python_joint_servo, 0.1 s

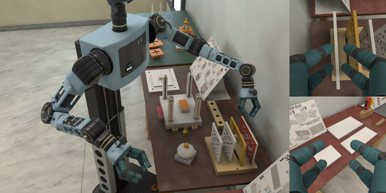R joints -39 18 37 144 45 -49 82, 412 -384 396, 90 0 -44, 0 -100 0, 38, tips 19 -27 131, 19 27 131, -19 27 131, -19 -27 131. L joints 36 43 -36 67 80 -63 35, 592 299 230, 34 -45 -83, -81 -59 -1, 14, tips 19 16 130, 19 -13 130, -19 -15 130, -19 14 130. Torso joints 902. Base. Camera 782 -868 1198, -46 64 -62, 83 56 -3
right.servo_j([-0.678, 0.307, 0.654, 2.505, 0.794, -0.857, 1.434])
right.gripper.move(0.038)
right.move_thumb(0.019, -0.027, 0.131)
right.move_index(0.019, 0.027, 0.131)
right.move_middle(-0.019, 0.027, 0.131)
right.move_ring(-0.019, -0.027, 0.131)
left.servo_j([0.635, 0.756, -0.621, 1.168, 1.398, -1.094, 0.612])
left.gripper.move(0.014)
left.move_thumb(0.019, 0.016, 0.130)
left.move_index(0.019, -0.013, 0.130)
left.move_middle(-0.019, -0.015, 0.130)
left.move_ring(-0.019, 0.014, 0.130)
torso.move(0.902)
base.move(0.000, 0.000, 0.000)

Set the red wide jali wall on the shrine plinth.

right.servo_j([-0.683, 0.303, 0.656, 2.508, 0.794, -0.854, 1.433])
right.gripper.move(0.039)
right.move_middle(-0.019, 0.028, 0.131)
right.move_ring(-0.019, -0.028, 0.131)
left.servo_j([0.686, 0.657, -0.697, 1.078, 1.253, -1.031, 0.713])
left.gripper.move(0.016)
left.move_index(0.019, -0.017, 0.131)
left.move_middle(-0.019, -0.017, 0.131)
left.move_ring(-0.019, 0.017, 0.131)
base.move(0.000, 0.000, -0.001)
